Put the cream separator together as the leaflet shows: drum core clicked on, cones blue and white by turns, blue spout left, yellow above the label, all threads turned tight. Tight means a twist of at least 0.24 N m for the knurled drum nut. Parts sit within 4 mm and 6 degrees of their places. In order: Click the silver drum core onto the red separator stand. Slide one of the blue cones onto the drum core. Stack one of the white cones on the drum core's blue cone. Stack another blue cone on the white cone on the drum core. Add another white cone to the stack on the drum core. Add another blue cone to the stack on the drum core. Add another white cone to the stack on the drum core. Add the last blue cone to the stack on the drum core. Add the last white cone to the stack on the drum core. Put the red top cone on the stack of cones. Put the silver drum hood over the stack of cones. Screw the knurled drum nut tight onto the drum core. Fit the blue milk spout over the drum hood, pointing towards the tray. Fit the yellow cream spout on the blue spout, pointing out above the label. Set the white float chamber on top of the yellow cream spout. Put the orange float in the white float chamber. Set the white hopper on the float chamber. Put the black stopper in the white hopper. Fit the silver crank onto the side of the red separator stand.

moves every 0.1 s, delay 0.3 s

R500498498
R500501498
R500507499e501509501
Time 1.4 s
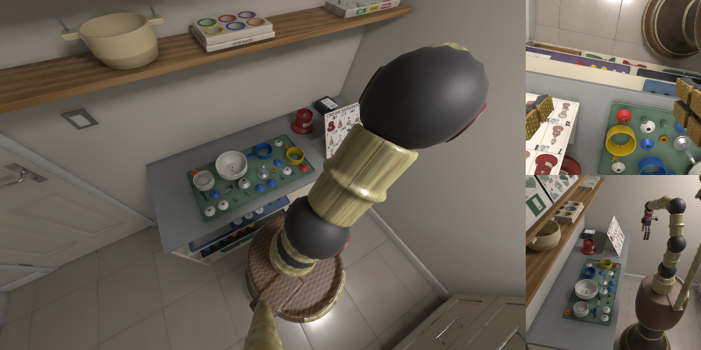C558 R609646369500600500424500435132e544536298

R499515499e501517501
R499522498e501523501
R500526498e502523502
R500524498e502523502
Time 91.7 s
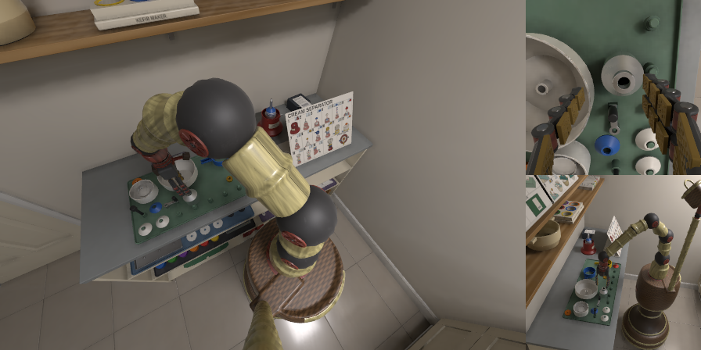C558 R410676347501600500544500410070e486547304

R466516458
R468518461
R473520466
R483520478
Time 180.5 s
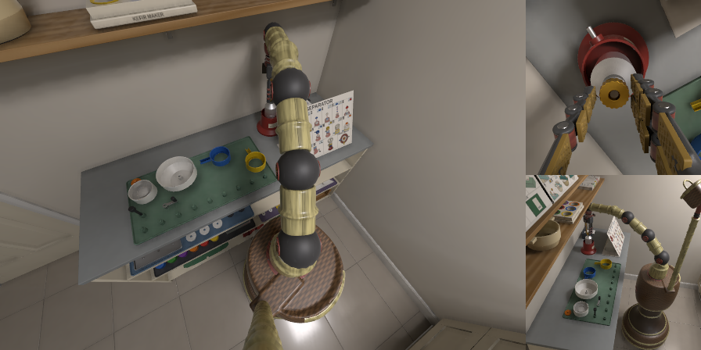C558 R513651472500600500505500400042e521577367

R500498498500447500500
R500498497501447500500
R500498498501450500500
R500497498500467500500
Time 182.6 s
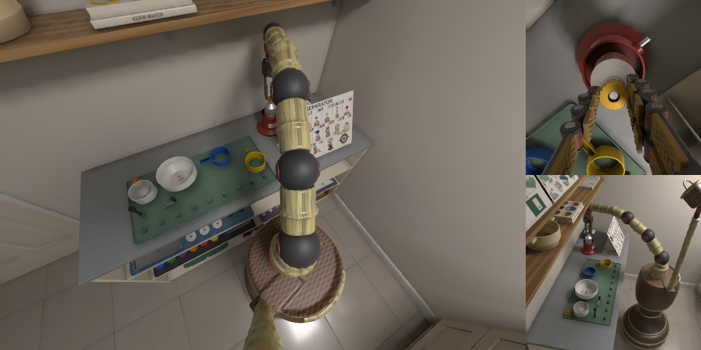C558 R513651472500600499598500479032e520577367

R499498498500558500500
R499498498500558500500
R498498498501558500500
R498498498501559500500
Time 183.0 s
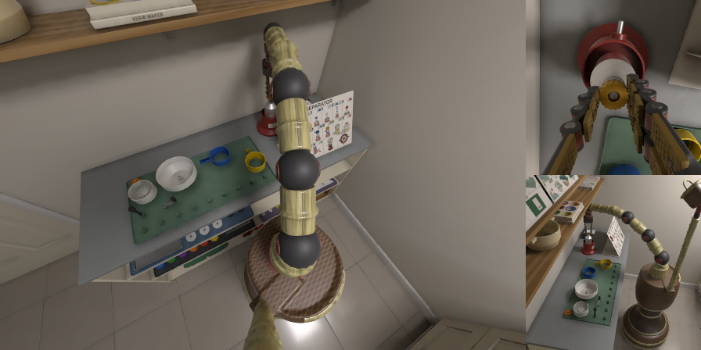C558 R513651472500600500555500416032e520576367

R498498498500559500500
R498498498500558501500
R498498499501558500500
R498498499501558500500
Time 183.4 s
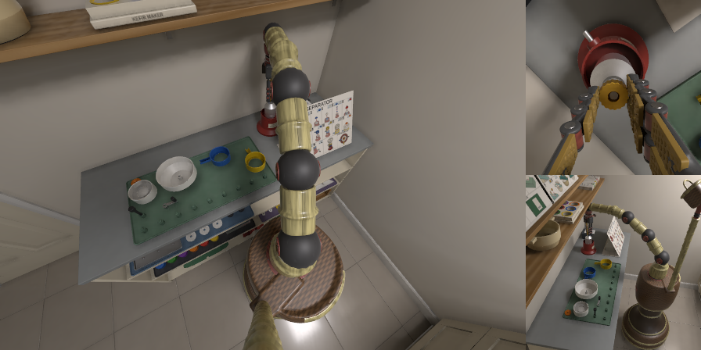C558 R513651472501600500475500403032e520576367

R498498499501559500500
R498498499501559500500
R498498499501558500500
R498498499501558500500
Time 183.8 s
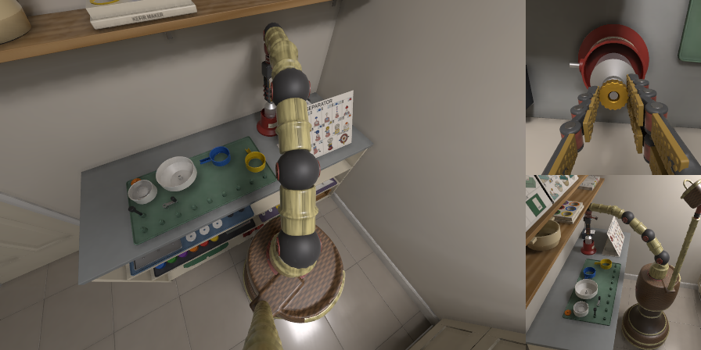C558 R513651472500600499412500453032e520577368

R498498499501558500500
R499498499501558499500
R499498499501559499500
R499498499500559499500
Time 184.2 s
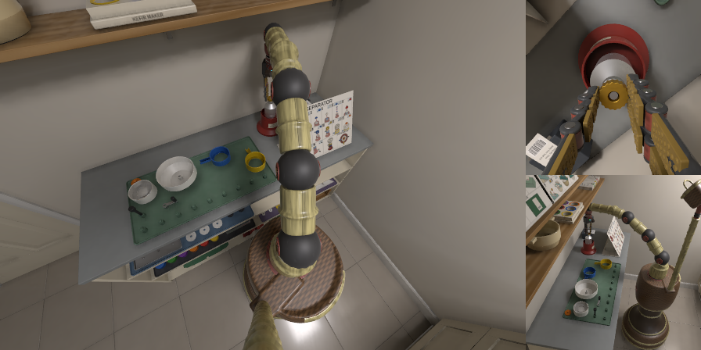C558 R513651472500600499406500534032e521577368

R499498499500558500500
R499498499500558500500
R499498499500558500500
R499498499500558500500
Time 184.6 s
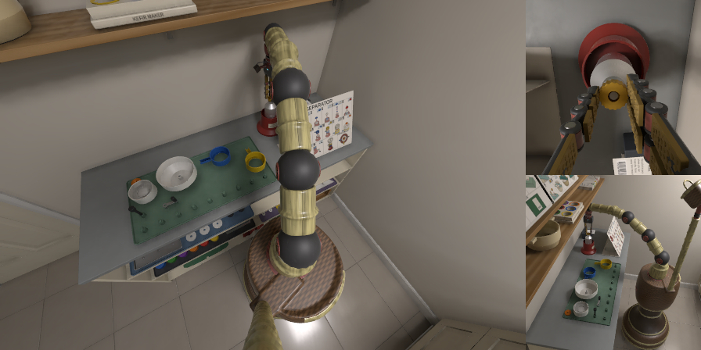C558 R513651472500600500462500592032e521576367

R499498499500559500500
R499498499500559500500
R499498499500558499500
R499498499500554499500
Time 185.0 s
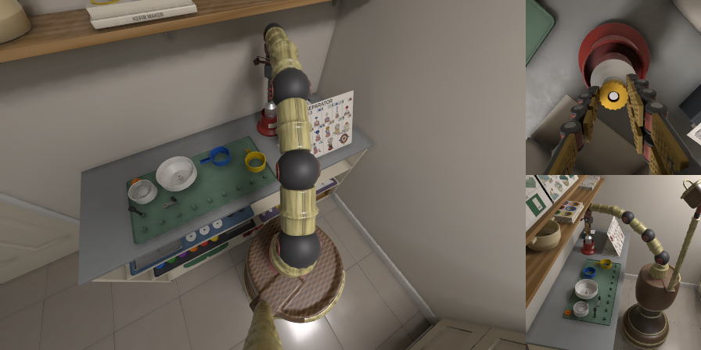C558 R513651472500600500542500591032e521576367

R499498498501535500500
R499498498501515500500
hold
hold
